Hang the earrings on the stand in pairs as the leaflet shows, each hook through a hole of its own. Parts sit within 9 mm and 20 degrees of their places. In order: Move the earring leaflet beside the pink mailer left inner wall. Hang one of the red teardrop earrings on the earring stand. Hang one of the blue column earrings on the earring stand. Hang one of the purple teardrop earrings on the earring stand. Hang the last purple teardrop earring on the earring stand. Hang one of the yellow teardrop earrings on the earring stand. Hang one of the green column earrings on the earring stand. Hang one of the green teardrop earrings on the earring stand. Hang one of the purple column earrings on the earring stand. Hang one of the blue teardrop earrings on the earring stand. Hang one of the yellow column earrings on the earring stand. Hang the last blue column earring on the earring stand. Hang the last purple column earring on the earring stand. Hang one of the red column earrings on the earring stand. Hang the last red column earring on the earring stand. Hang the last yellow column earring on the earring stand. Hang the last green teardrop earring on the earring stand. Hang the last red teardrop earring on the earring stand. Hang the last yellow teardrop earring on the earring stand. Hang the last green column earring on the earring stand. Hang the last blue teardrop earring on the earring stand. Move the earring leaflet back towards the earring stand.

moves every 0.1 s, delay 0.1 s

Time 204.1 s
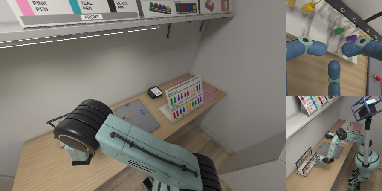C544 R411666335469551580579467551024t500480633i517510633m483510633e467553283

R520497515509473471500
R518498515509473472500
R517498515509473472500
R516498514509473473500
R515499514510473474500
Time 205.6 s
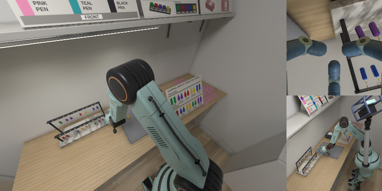C544 R433664357452571551414450489024t500480633i517510633m483510633e492539305

R510500515513470478500
R513500523509473478500
R520501534502480477500
R525502545494488478500
R526504551488493480500
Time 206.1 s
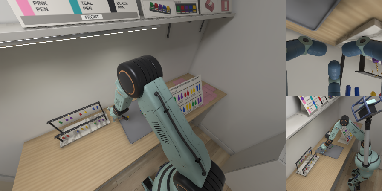C544 R442665371463584539422495438024t500480633i517510633m483510633e499540312

R525504547490488481500
R519503533497476482500
R512503523502467483500
R509504519503464484500
R509505519503463485500
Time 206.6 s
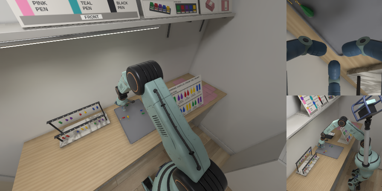C544 R452667389483596523448511415024t500480633i517510633m483510633e500548321

R509506521502463485500
R510508522501466486500
R510510523501472488500
R508511520501482492500
R505512513
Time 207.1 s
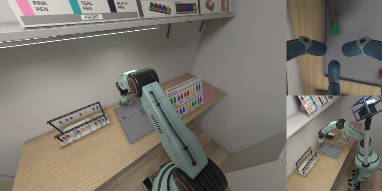C544 R458671401496598518514519403024t500480633i517510633m483510633e499559329

R503510506
R501505502500500500500
hold
hold
hold
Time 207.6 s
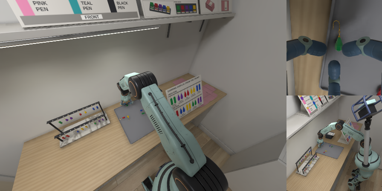C544 R460675404497598518520518404024t500480633i517510633m483510633e499564331

R498506497495500499500
R496512494490501498500
R495515493488501498500
R495514494488500499500
R498511496493500500500
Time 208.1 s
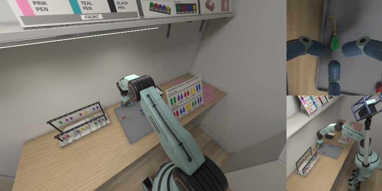C544 R458680401500600504520504402024t500480633i517510633m483510633e497575335

R500508498
R503505497
R505504495
R506502494
R506502493
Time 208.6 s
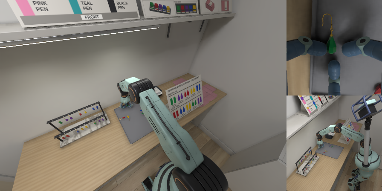C544 R459684399500600500520500402024t500480633i517510633m483510633e498574335

R505501494
R505500494
R506500494
R505498494
R502491498
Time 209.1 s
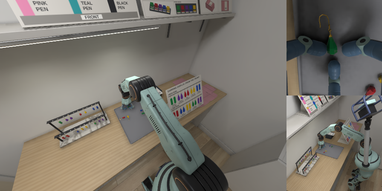C544 R462684396500600500520500402024t500480633i517510633m483510633e498571334

R500485502
R502480507
R504480510
R504488507499499500500
hold
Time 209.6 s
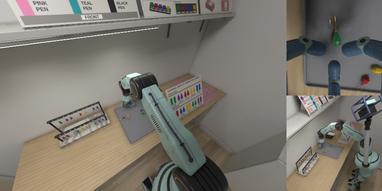C544 R464676398500600501520501402024t500480633i517510633m483510633e500567333

hold
hold
R498510495500497500500
R496520491500494500500
R497521493500495499500
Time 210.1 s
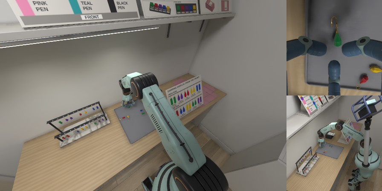C544 R464676398500600500522500403024t500480633i517510633m483510633e500567334

R499516497
R500511499
R499506501
R496500505
R493496507
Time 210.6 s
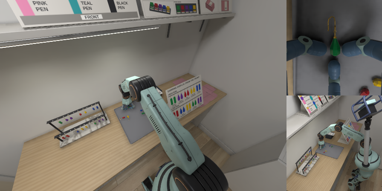C544 R463684396501600500527499404024t500480633i517510633m483510633e498572335

R495497505
hold
R500500500
hold
hold
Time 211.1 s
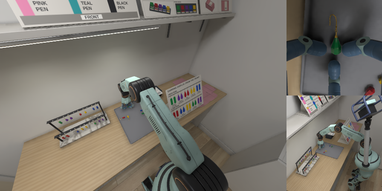C544 R461683398501600500527500404024t500480633i517510633m483510633e498573335

R501501500t500503500i498498500m502499500
R501503499t500506500i496497500m504497500
R501503499i496497500m504497500
Rt500501499i498499499m502499499
Rt500501498i497498498m503499498
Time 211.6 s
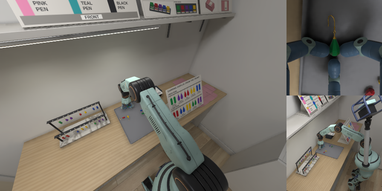C544 R461684398501600500526500404015t500485633i514508633m486507633e498574335

Rt500502498i497498498m503499498
hold
Rt500502500
hold
hold
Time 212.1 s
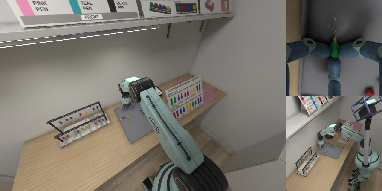C544 R461684398501600500526500404012t500485632i513508632m489506631e498574335

R499489495501499500500
R498477488501497499500
R495471474502492493500
R492470461503487487500
R488473454506482482500
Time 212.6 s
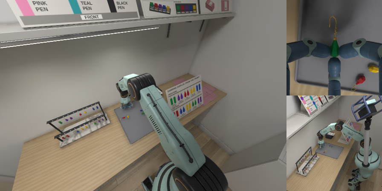C544 R460676392505600502532500405012t500485632i513508632m489506631e496564330

R485478451508479479500
R483482451510477478500
R483486455512475479500
R482489458513475480500
R480491459515474481500
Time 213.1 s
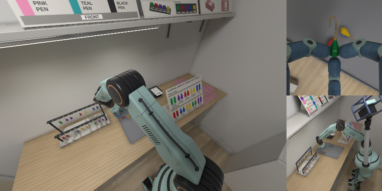C544 R453664367534590526566497425012t500485632i513508632m489506631e484551310

R478494460517472483500
R475496462518472485500
R470498463519470488500i499497499
R465500466520469491500
R458503469521469495500
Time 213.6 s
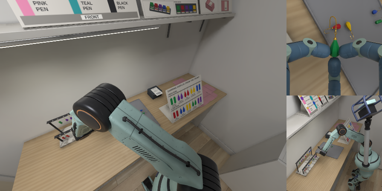C544 R438660345528559575596490472012t500485632i513508632m489506631e468553285

R451506474521470499500
R449509483518475504500
R452512494514482508500
R461512505510489508500
R473510512506495507500
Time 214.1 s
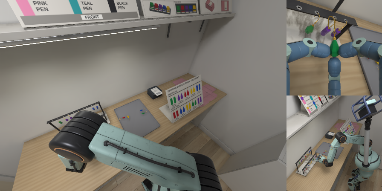C544 R413663335491532594599495512012t500485633i513507632m489506631e459565277

R484507515503499505500
R491505514501501504500
R496503508
hold
hold
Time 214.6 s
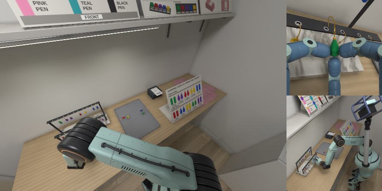C544 R404667341485525596599502515012t500485633i513508632m489506631e456575279

R500503502
R499505503
R500505504
R500503504
R500503504
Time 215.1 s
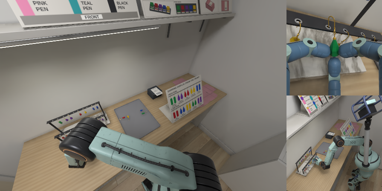C544 R404669342485525596599502515012t500485633i513508632m489506631e456576280

R500502503
hold
hold
hold
R501502499
R502504499
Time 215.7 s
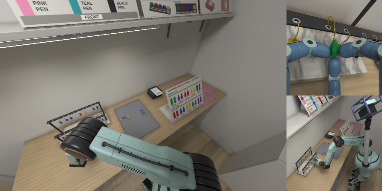C544 R404670343485525596599502515012t500485633i513508632m489506631e456577280

R502505498
R502505498
R502503499
hold
hold
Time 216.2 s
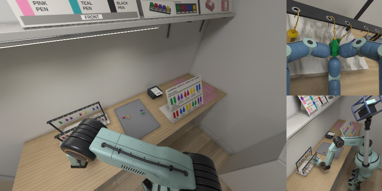C544 R405672342485525596599502515012t500485633i513508632m489506631e455578280

hold
Rt500501499i499499499
Rt500501500i499500500
Rt500498500i502501500m498501500
Rt500495500i504502500m496502500
hold
Rm497502500
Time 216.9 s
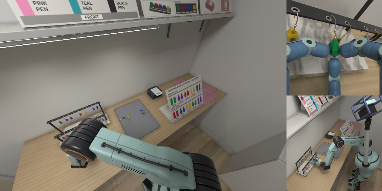C544 R405672342485525596599502515018t500482633i515509632m487508631e455578280

Rm497502501
hold
R503497495m498501501
R509493486498500499500m499501501
R517488483494505505500
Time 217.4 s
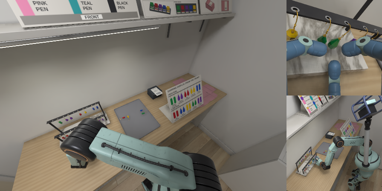C544 R405671342485525596599502515023t500480632i517510632m484510632e455578280

R524483488489515517500m499500501
R526483496487523526500
R524486502488526529500
R521489505490527530500
R518491507492528529500
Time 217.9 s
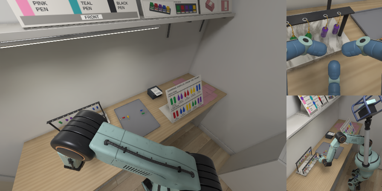C544 R417664337501540592592535484024t500480633i517510632m483510633e460563278

R516492508493528529500
R515493508494528528500
R515494508495529528500
R513495508496529527500
R512495509498529526500
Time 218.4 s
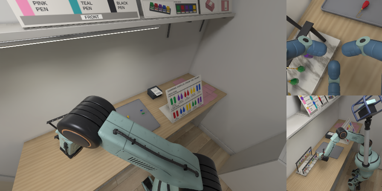C544 R427660340520558579540569440024t500480633i517510632m483510633e467554283

R512497509499530526500
R513498509499531525500
R512498509499531524500
R512498509500532524500
R512499509501533523500
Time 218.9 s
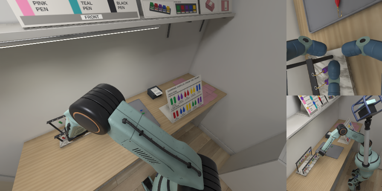C544 R434659345530572563466569436024t500480633i517510632m483510633e473549289

R511499510502534522500
R511500510502534521500
R511501510503534520500
R510502511503535519500
R510503511503536518500
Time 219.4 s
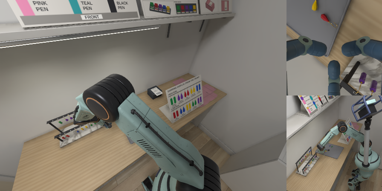C544 R441659350532584544410541487024t500480633i517510632m483510633e479546297

R511503511503536517500
R511504511504536516500
R510505511504537515500
R510506511504537515500
R510506511504538514500
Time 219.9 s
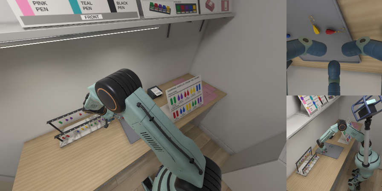C544 R446661355530591529413513547024t500480633i517510632m483510633e483546303

R510507512504538512500
R510509513504538511500
R510511513504539511500
R510512513503539510500
R510515514503536509500
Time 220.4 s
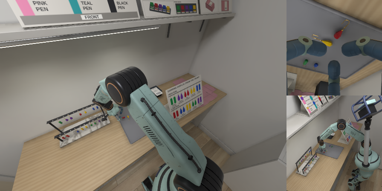C544 R451666362524596516466492594024t500480633i517510632m483510633e487548310

R510518514502531506500
R508518511501522504500
R505518507500511501500
R501512503
hold
